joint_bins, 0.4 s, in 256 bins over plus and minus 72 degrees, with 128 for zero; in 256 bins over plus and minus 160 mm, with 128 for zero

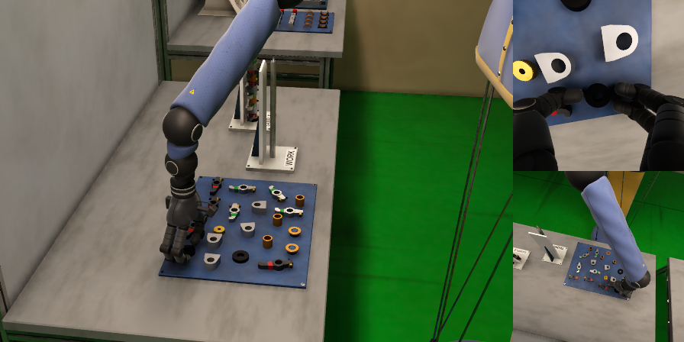R joints 76 4 -125 56 -52 7 82, 858 -3 6, 0 0 -100, 40 92 -1, 47, tips 0 -35 159, 15 34 161, -15 34 161. Torso joints 900. Base. Camera 667 1321 1022, 1 -86 -51, -100 -1 0

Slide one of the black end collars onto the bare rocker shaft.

128 128 128 128 128 128 128 52 128 133 128 128 124 128 128 124 128 128 128 128 128
